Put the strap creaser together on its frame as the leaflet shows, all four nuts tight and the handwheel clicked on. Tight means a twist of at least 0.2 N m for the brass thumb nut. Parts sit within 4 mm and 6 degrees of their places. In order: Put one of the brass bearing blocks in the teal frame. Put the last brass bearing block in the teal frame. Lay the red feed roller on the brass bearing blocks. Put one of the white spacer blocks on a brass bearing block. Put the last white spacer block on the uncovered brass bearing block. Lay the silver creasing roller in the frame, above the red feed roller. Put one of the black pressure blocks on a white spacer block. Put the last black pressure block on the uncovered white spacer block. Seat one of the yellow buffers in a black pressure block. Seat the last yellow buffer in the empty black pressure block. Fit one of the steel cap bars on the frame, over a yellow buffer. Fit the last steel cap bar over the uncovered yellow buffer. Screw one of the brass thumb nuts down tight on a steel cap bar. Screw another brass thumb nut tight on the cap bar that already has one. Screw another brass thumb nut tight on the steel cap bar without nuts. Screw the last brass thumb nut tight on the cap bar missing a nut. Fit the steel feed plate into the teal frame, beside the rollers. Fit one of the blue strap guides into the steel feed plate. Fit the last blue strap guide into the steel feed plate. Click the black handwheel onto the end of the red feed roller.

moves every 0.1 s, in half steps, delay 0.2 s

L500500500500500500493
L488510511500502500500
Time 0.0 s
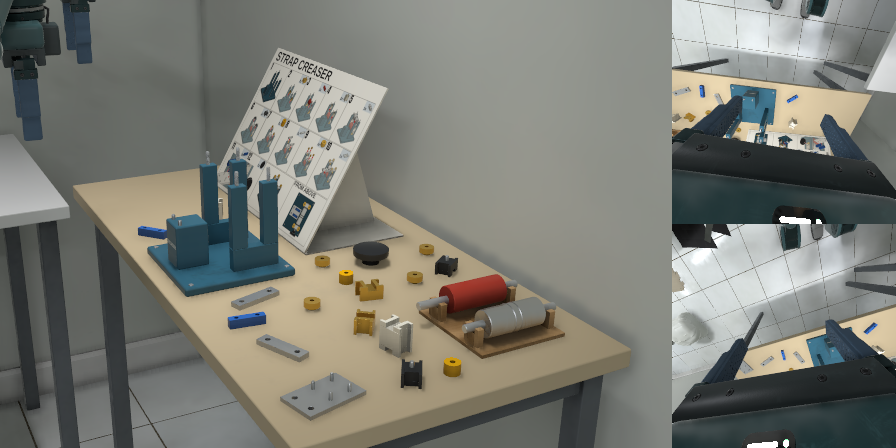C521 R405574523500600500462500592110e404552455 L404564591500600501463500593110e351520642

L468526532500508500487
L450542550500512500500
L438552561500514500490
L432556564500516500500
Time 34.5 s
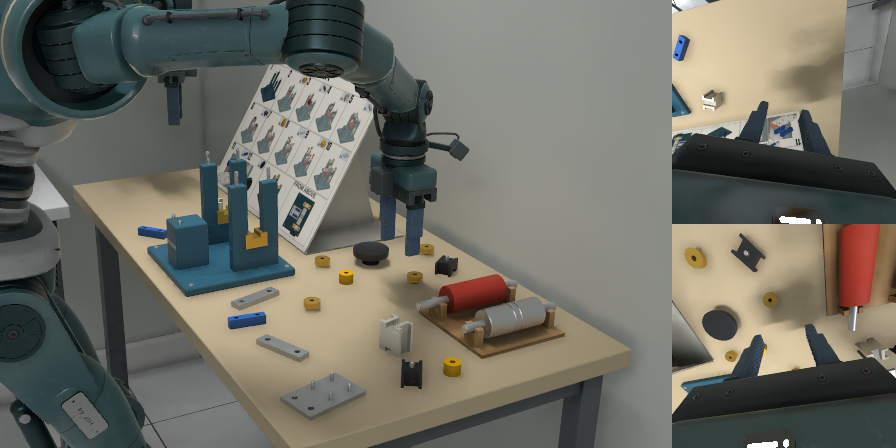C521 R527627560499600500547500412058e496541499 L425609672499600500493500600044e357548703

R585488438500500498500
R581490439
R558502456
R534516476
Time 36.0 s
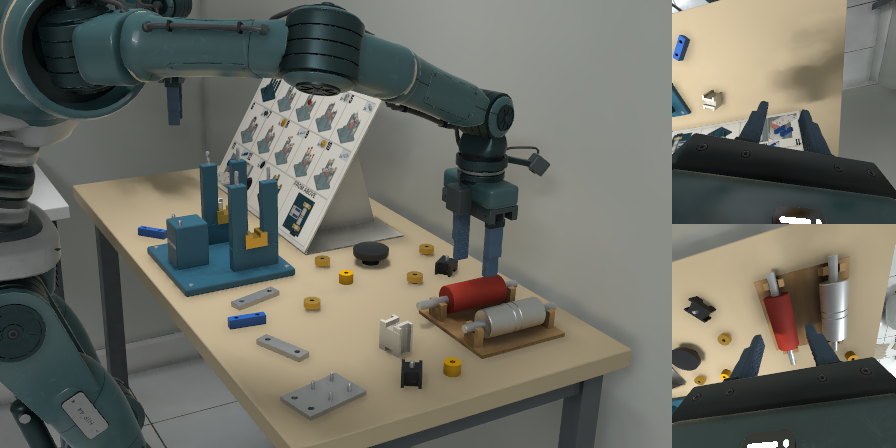C521 R549629544500600500547500412058e496546498 L425609672499600500493500600044e357548703

R502540502
R500536500e504514509
R500532500500500500473e502506510
R500518500
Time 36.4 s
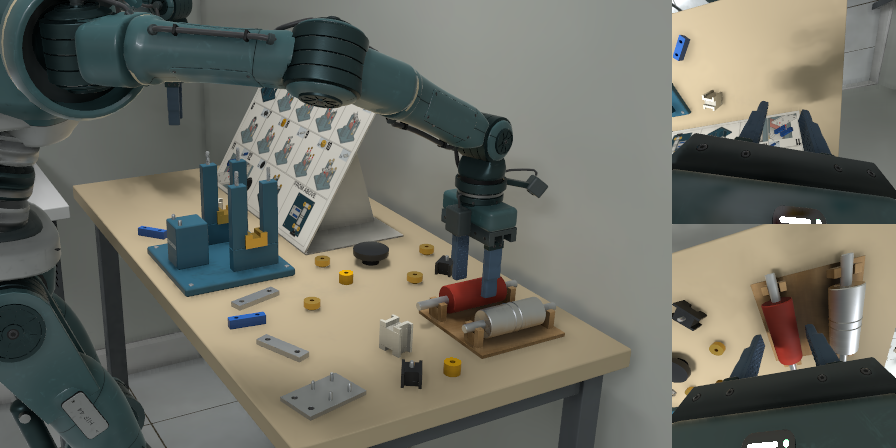C521 R549638545500600500548500412058e497550501 L425609672499600500493500600044e357548703

R500506500
hold
hold
hold
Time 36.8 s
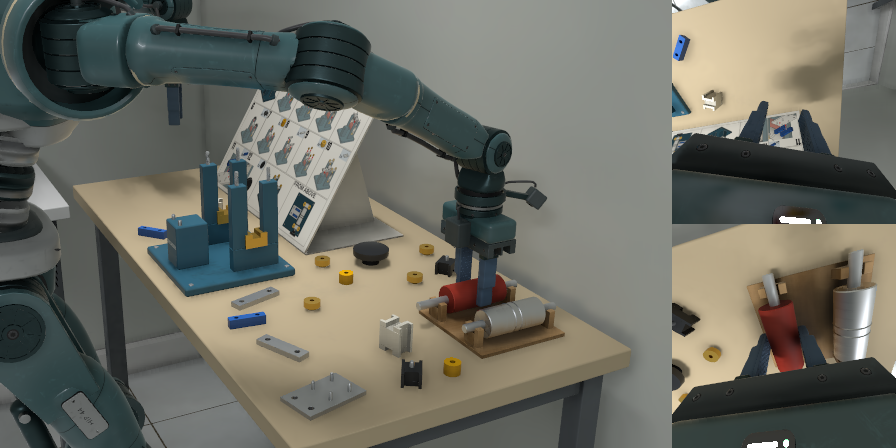C521 R549640545500600500548500412039e498550502 L425609672499600500493500600044e357548703

R500496500
R498474500
R491446504502496500500
R467432520502480500500
R440432534500466500500
R425434541500458500500
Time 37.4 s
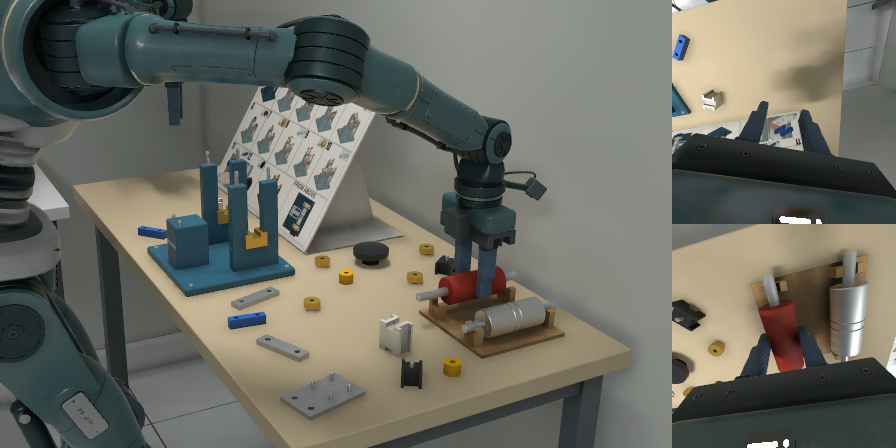C521 R548633545500600500550500414039e496545498 L425609672499600500493500600044e357548703

R419436543500456500500
R417438543500454500500
R417440543500454500500
R416442545498452502500e493468497
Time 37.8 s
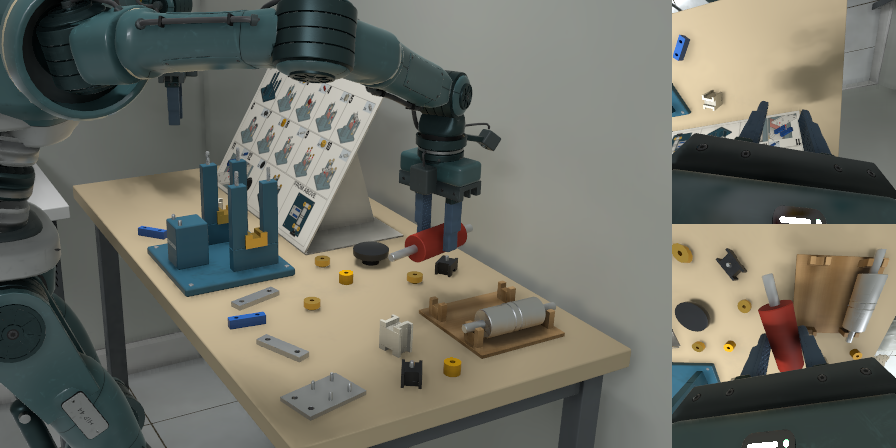C521 R534621552501600500572500430039e494540494 L425609672499600500493500600044e357548703

R414446544498454502500
R412448546500454502500
R410452547500452500500
R410458549500452500500
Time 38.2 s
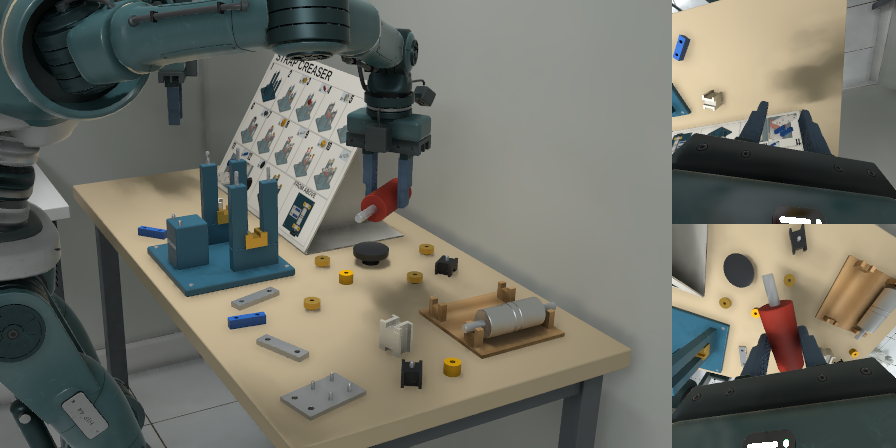C521 R516609561501600500591499458039e492534492 L425609672499600500493500600044e357548703

R407462550500454500500e506468536
R405468550500454502500
R403472550500452502500
R403478550500454502500
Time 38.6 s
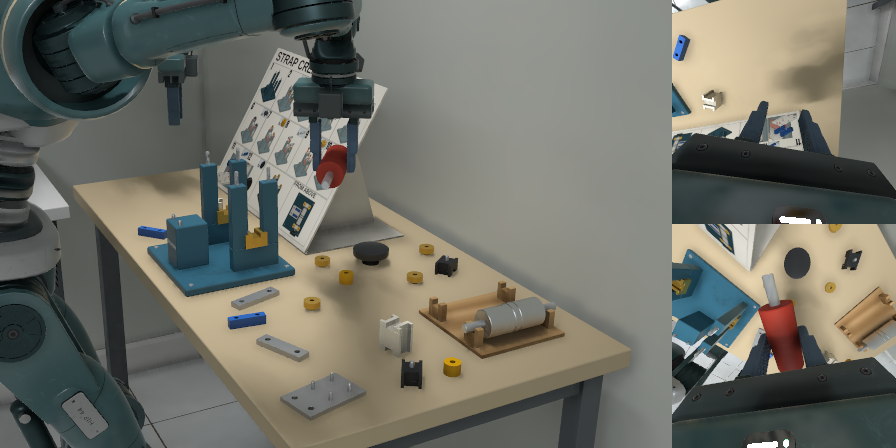C521 R497600571501600500600499492039e493529497 L425609672499600500493500600044e357548703

R403484550500456500500
R407490550500456500500
R414500546500458502500e504480581
R436524533500470502500
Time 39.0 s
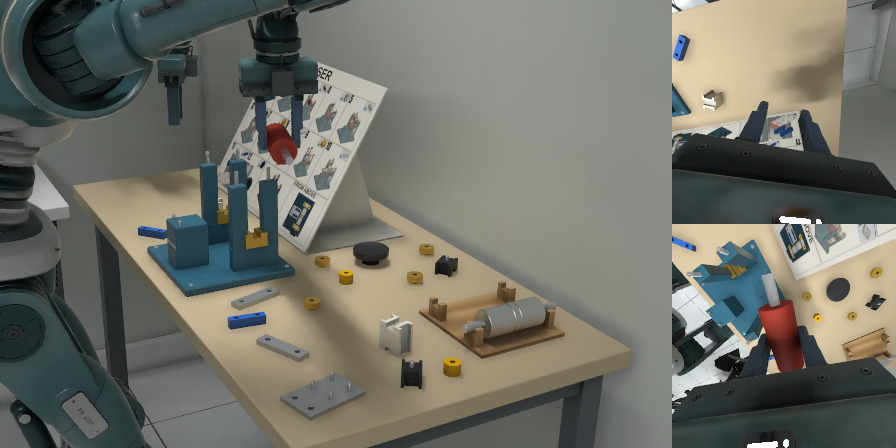C521 R474596582501600500596499530039e496522515 L425609672499600500493500600044e357548703

R461544519500482500500
R483550508
R495542503
R500528500
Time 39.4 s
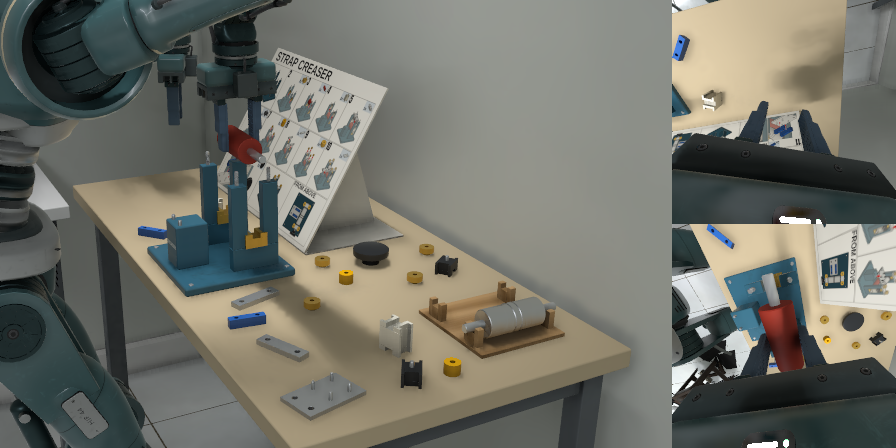C521 R462600588501600500588499547039e496522525 L425609672499600500493500600044e357548703

R502512500
R500504500
hold
hold
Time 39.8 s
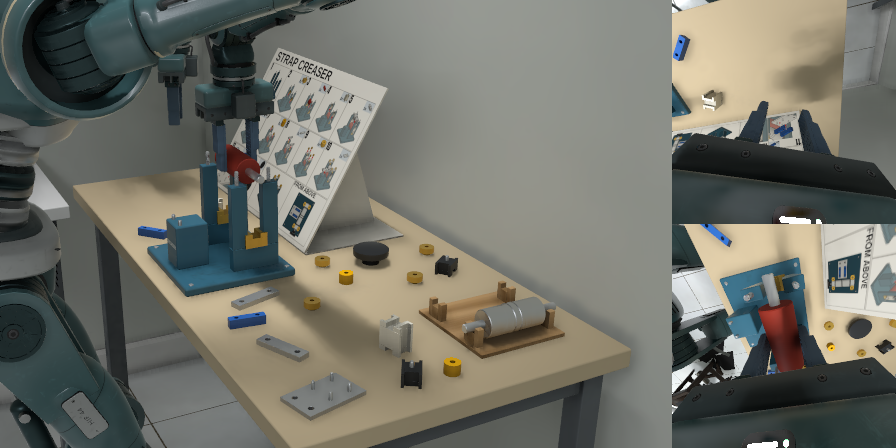C521 R462607588501600500588499548039e498526528 L425609672499600500493500600044e357548703

hold
hold
R500520500
R500542500
R500556500
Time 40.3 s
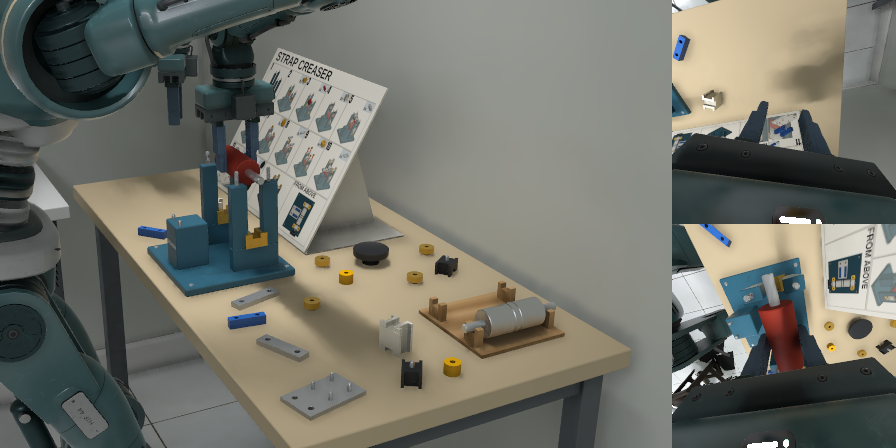C521 R462609588501600500588499548039e498527528 L425609672499600500493500600044e357548703

R500558500
R500550498e502524520
R500536498
R500520500
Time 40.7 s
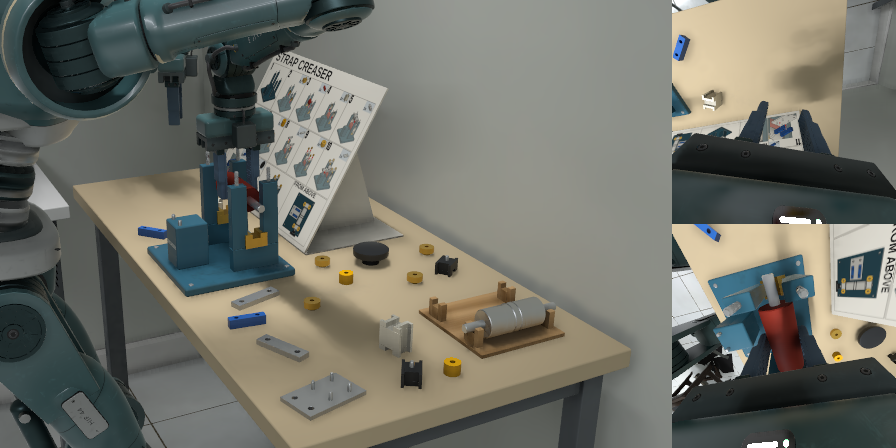C521 R462621588501600499588500548039e499533532 L425609672499600500493500600044e357547703

R500510500
hold
hold
hold
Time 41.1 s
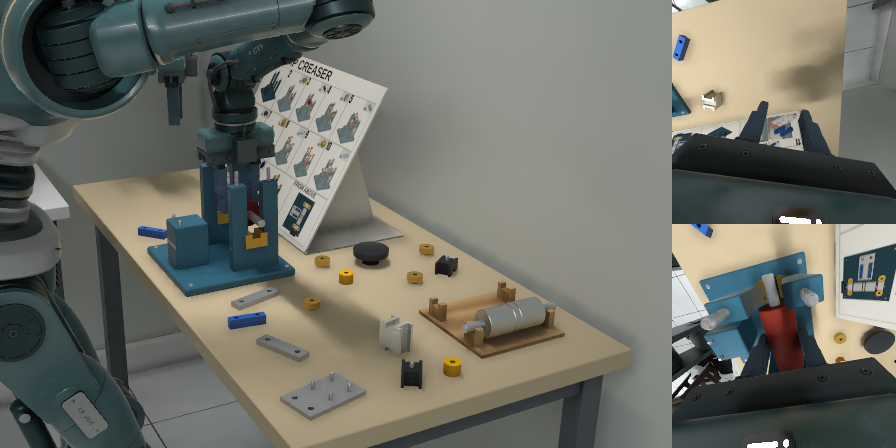C521 R462624588501600500588499548039e500535533 L425609672499600500493500600044e357547703

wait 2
R500500500
R500504500498498500500
R500508500
R500510500
R500510500
R500510498
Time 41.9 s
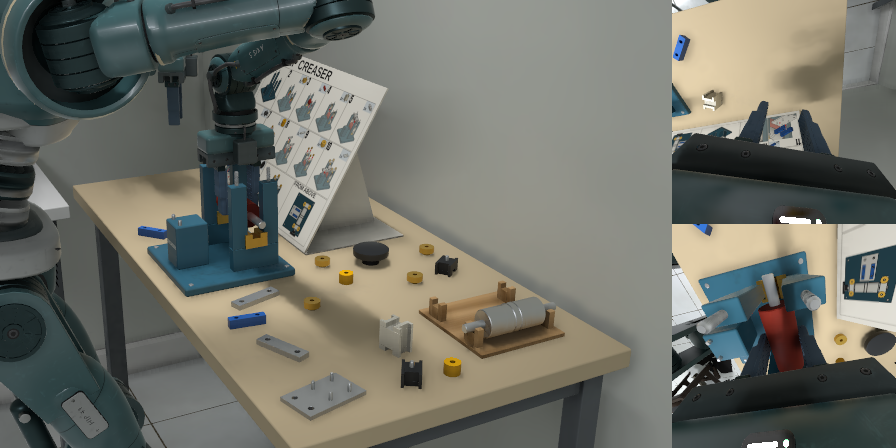C521 R462625588501600499587500548039e500536534 L425609672499600500493500600044e357547703

R500508498
R500508500
R500508500
R500510500
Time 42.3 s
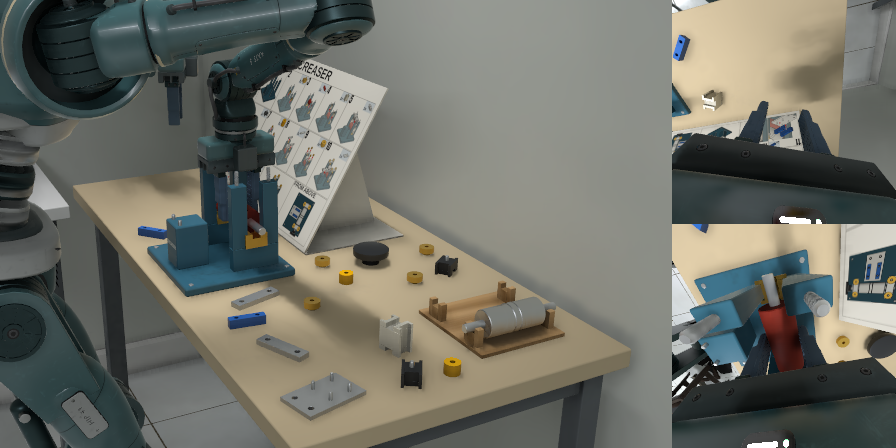C521 R462627588500600499588500548039e500537534 L425609672499600500493500600044e357547703

R500510500
R500508500
R500506500
hold
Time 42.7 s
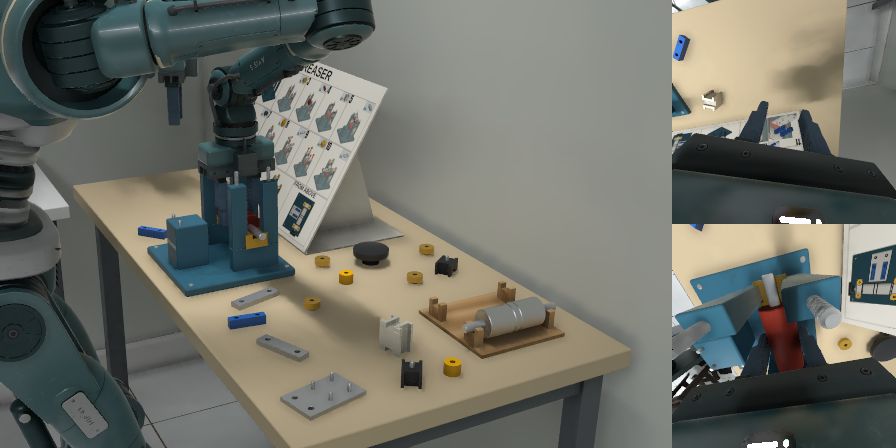C521 R462630588500600499588500548039e500539535 L425609672499600500493500600044e357547703

R500498500500500500500
hold
hold
hold
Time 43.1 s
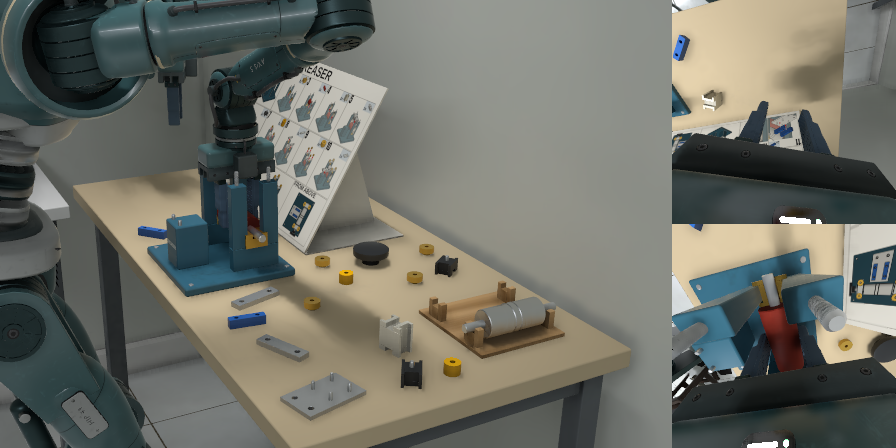C521 R462630588500600499588500548039e500539535 L425609672499600500493500600044e357547703

hold
hold
R500500498500500500514
R500500498500500500509
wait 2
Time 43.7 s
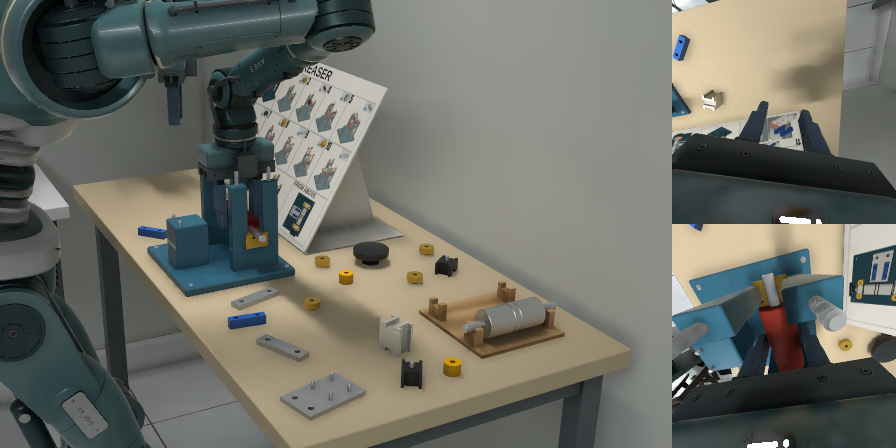C521 R462630588500600499588500548048e500539534 L425609672499600500493500600044e357547703

R500496500 L503502495
R500474500 L514512472
R500450500 L527522447
R500430500 L538530424
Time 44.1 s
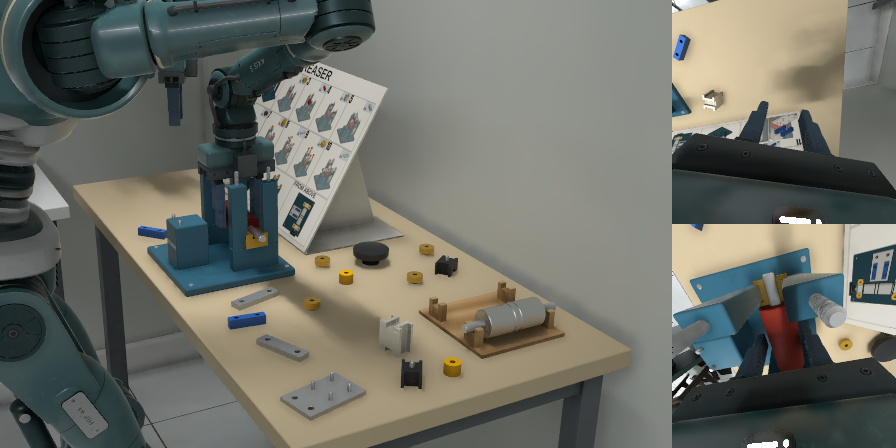C521 R462629588500600499588500548048e500539534 L425610672500600500493500600044e357547703

R500418500500502500500 L543536410
R503412495500506500500 L547540406e621512489
R508414490500512500500 L548540403e624512478
R521424473500528500500 L548538403
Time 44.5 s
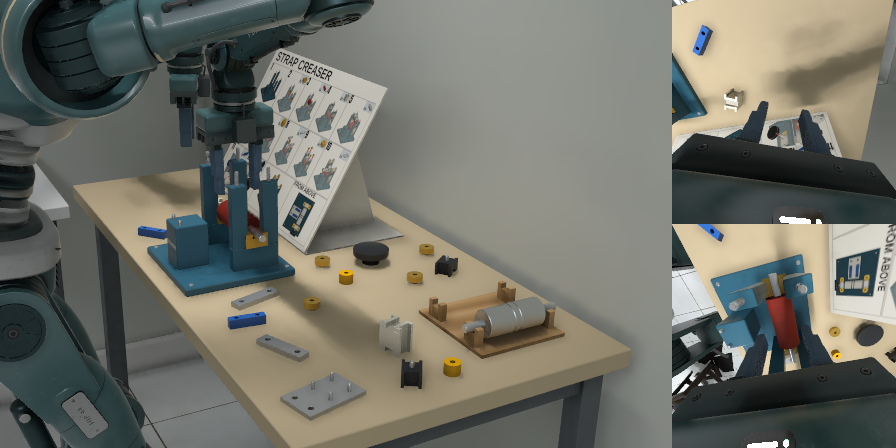C521 R462611588501600500588500547048e498528528 L435618653499600500493500600044e381550703

R533438456498546500500 L543538410
R543458445498558500500e483482414 L533536435
R546478441500564500500e480494410 L518534463
R548492438500566500500e478506413 L509524484
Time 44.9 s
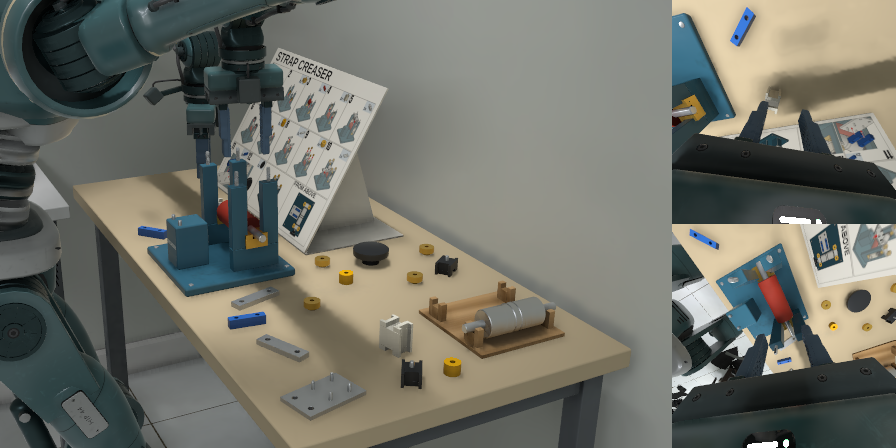C521 R468598579501600499598500518048e495522513 L444626634499600500493499600044e404555696

R550498438500566500503 L503512493
R550502438500566500500 L502504500
R550504438498566500496
R548508438498568500500
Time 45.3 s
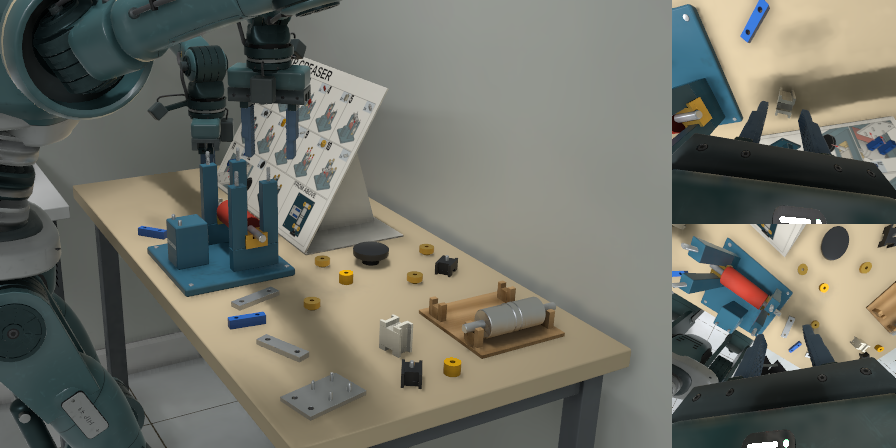C521 R479597566500600500595500470051e490525494 L445629632500600500493500600044e407557694

R548510438500566498496
R548514440500566498500e467524442
R546518441500566500500e468534448
R547520442500566500500e471548453
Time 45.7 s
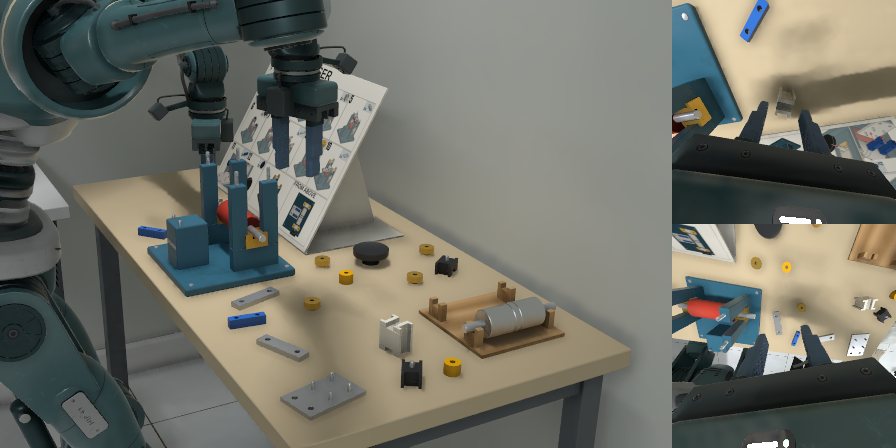C521 R488598555500600500574500432046e486530483 L445629632500600500493500600044e406557694

R546524441498566500500e469540454
R544528441498566498503
R545530443500566498500
R545532443500566498500
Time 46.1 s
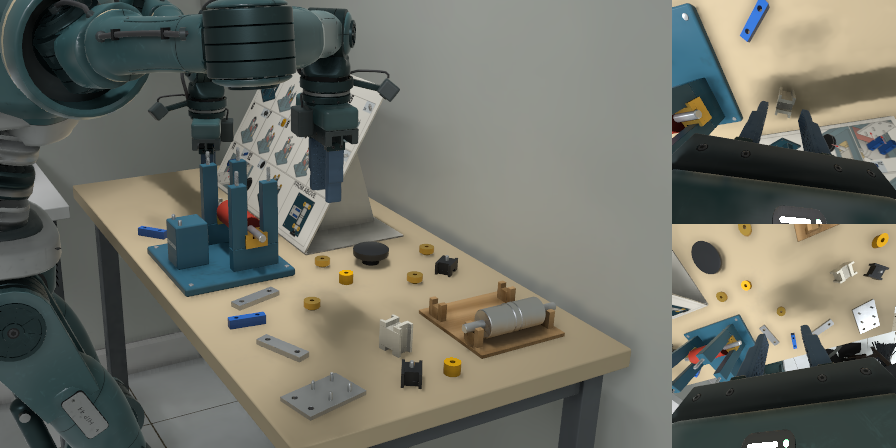C521 R498603543499600500533500405046e479539472 L445629632500600500493500600044e406557694

R543534443500566500495
R543536445500566500500
R543536445500566500500
R545536443500566498500
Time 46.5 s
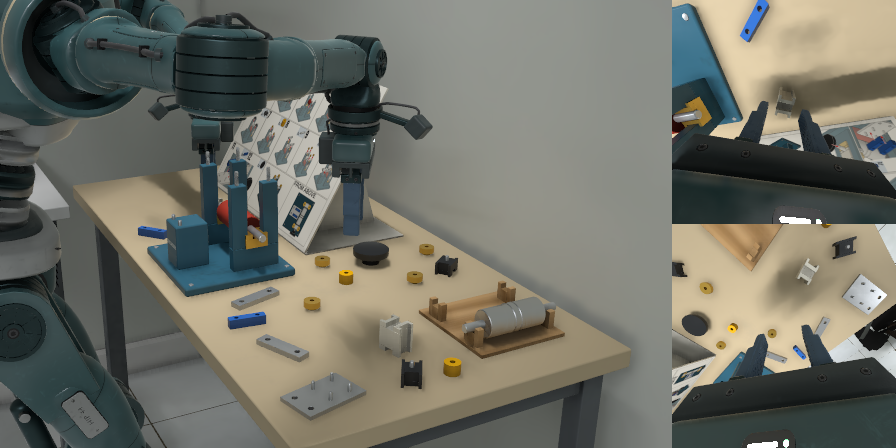C521 R508611530500600500478500402044e472546464 L445629632500600500493500600044e406557694

R543538443500566498500
R538544450500558498500
R532550460500548498500
R519552477500528500500
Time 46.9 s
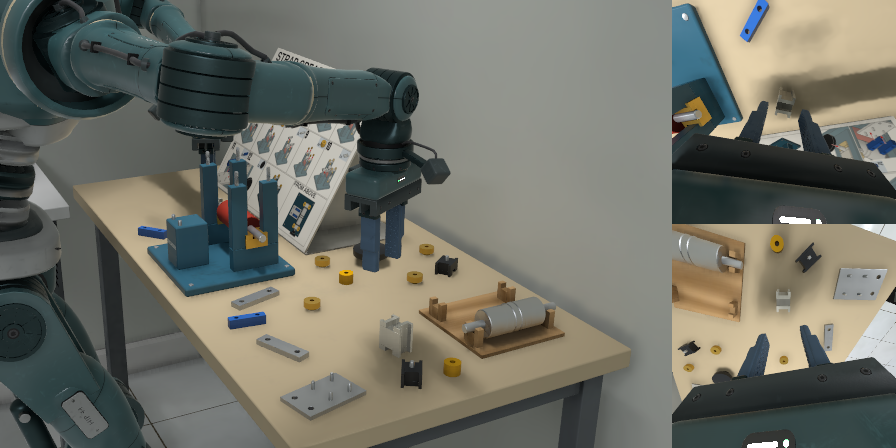C521 R516618519500600500439500421044e469548462 L445629632500600500493500600044e406557694

R508548490500512500500
R502530498
hold
hold
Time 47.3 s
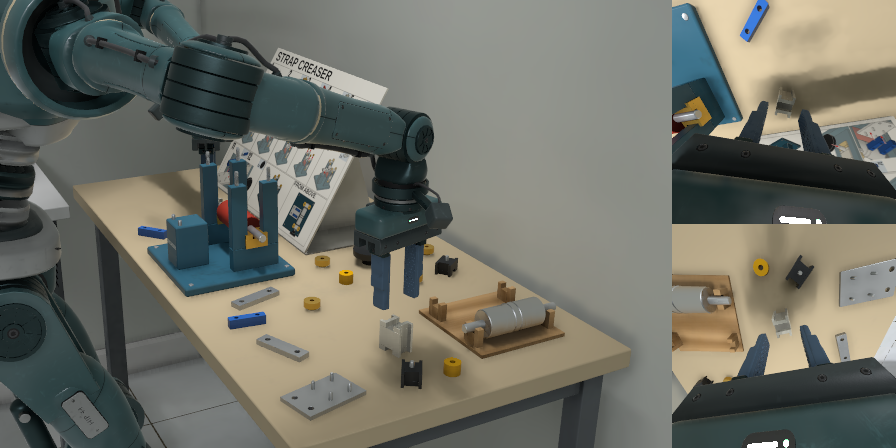C521 R520629515500600500426500433044e470549464 L445629632500600500493500600044e406557694

hold
hold
L502520502
L507540503500502500500
L505548503
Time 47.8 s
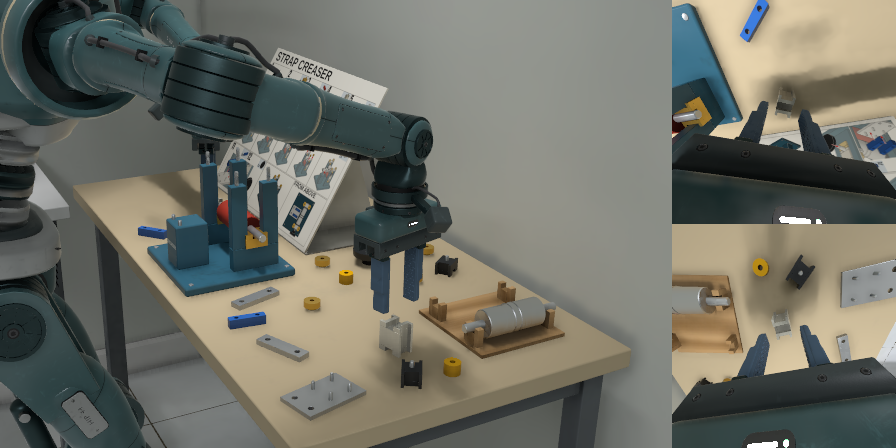C521 R520629515500600500426500433044e470549463 L446631633500600500493500600044e407558694

L500540502
L500524500
hold
hold
